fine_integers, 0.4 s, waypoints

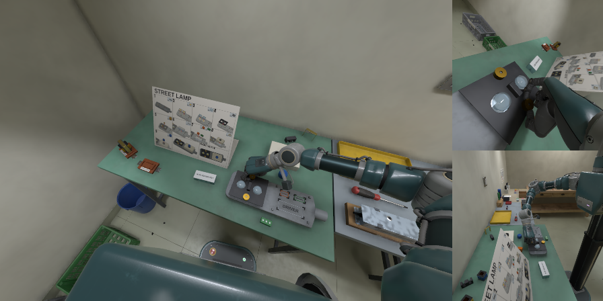R 425 -42 894, 5 2 -100, -10 99 2, 5, tips 7 33 107, 28 61 109, 7 45 69, -10 42 62, -21 41 56. Base. Camera 124 11 1510, 56 12 -82, 20 -98 0
42474,-4182,89412,-1551,30878,300,466,711,3332,10724,2799,6119,10920,660,4478,6904,-1013,4220,6198,-2140,4080,5620,0,0,0

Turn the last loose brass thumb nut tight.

42482,-4194,89295,-1546,30884,283,0,1831,4070,10228,1988,5186,10354,663,4478,6825,-1018,4218,6213,-2101,4085,5619,4,19,-4
